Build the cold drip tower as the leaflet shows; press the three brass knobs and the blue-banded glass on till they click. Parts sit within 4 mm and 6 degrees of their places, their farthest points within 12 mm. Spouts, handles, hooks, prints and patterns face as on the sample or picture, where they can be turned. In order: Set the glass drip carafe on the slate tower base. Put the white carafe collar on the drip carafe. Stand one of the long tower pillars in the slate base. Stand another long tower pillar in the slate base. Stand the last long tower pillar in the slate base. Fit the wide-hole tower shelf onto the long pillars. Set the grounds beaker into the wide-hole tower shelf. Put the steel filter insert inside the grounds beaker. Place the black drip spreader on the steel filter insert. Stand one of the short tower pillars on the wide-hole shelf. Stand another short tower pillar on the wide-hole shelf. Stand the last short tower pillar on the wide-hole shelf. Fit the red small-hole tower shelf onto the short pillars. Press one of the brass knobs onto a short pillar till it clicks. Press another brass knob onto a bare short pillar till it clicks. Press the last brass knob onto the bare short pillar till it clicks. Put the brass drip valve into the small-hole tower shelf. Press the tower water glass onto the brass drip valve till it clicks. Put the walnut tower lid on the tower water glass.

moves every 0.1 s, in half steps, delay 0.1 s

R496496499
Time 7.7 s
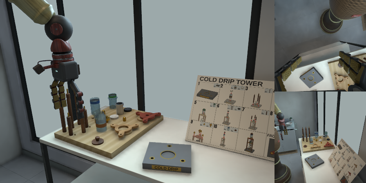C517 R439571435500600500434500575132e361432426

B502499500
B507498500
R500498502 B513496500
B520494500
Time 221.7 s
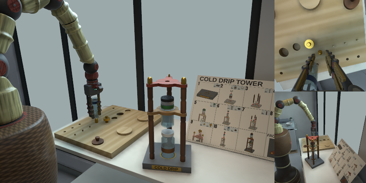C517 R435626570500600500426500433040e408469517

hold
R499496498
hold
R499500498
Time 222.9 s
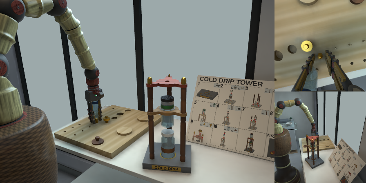C517 R435635570499600500426500433039e410476521

hold
hold
R499498496500500500487
hold
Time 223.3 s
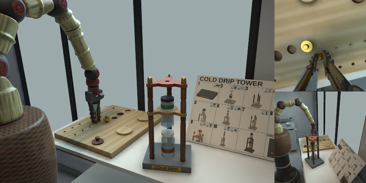C517 R435636570500600500426500433018e410477521

hold
hold
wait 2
R500494498
R500490498
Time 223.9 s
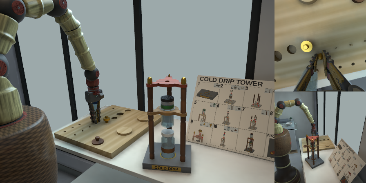C517 R435636570500600500426500433017e410476521

R500478498
R501466496
R508450492
R518436484500502500500
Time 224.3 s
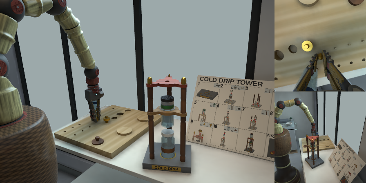C517 R436631569500600500426500433017e409472518

R529428474
R539426466500504500500
R551426456498504500500
R559428450498504500500
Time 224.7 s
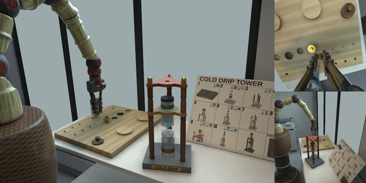C517 R443616563500600501424500435017e410461508

R562430446498506500500
R564430445498506500500
R566432445498506500500
R566434445
